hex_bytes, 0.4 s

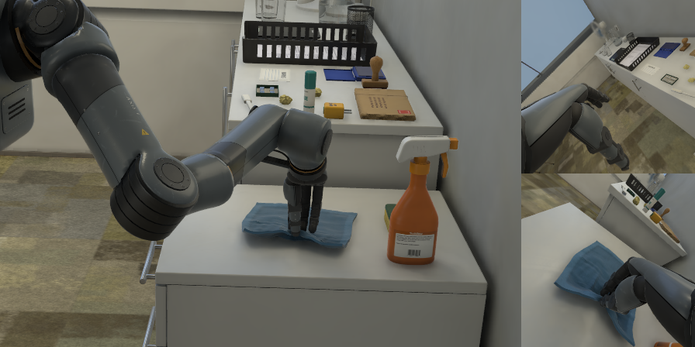R 83 618 1415, -1 100 -5, 14 5 99, 0, tips 16 38 124, 24 53 125, 6 53 125, -13 47 121. L -307 153 1784, 0 100 0, -17 0 -99, 96, tips 17 13 122, 29 -106 123, 6 -107 125, -18 -107 121. Camera 654, 1 35 94, 100 -3 0

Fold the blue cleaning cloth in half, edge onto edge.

7B8B057AF921803819FFF8008008008008008008008008008008008007F97FF8008008007FF000800800800800800800800800800800800800
